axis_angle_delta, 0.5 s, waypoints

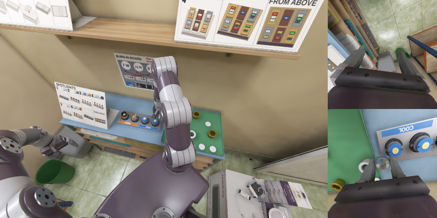R 362 -351 93, -1 0 -100, 83 56 -1, 42. L 537 228 130, 0 0 -100, 0 100 0, 94. Base. Head -42 53. Camera -2 -51 819, 45 -41 -80, -67 -74 0

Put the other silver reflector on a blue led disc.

right position: 8.5 7.6 0.1; rotation: 0.84 -0.55 0.07 0.5; gripper: 3.6
left position: 0.0 0.0 0.0; rotation: -0.99 -0.16 0.01 0.1
base: 0.0 0.0 0.0
head: 0.2 0.0
